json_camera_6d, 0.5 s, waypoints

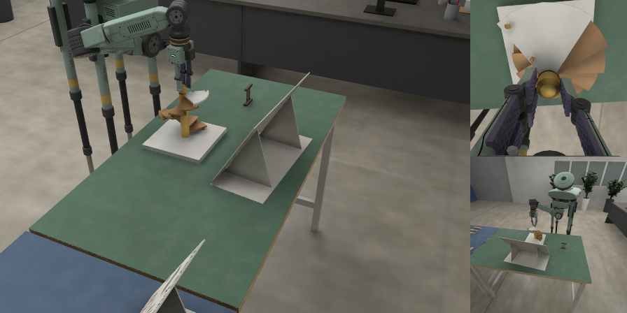R -179 -248 1569, -1 81 59, -47 51 -72, 27. Base. Camera 947, 1 -81 -58
{"arm": {"position": [-0.179, -0.248, 1.569], "rotation": [0.883, 0.282, -0.374, -0.469, 0.513, -0.719], "gripper": 0.027}, "base": [0.000, 0.000, 0.000]}

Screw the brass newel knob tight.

{"arm": {"position": [-0.180, -0.247, 1.569], "rotation": [0.718, 0.413, -0.560, -0.696, 0.415, -0.587], "gripper": 0.016}, "base": [0.000, 0.000, 0.000]}
